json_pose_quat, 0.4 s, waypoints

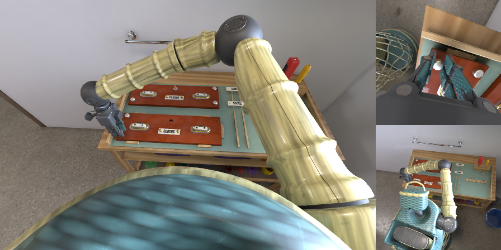R 445 418 61, -2 -1 -100, 98 17 -2, 22. Base. Camera 121 16 696, 55 13 -82, 22 -97 0
{"arm": {"position": [0.445, 0.418, 0.061], "rotation": [0.003, -0.643, -0.766, 0.010], "gripper": 0.022}, "base": [0.000, 0.000, 0.000]}

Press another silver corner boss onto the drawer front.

{"arm": {"position": [0.445, 0.419, 0.051], "gripper": 0.000}}
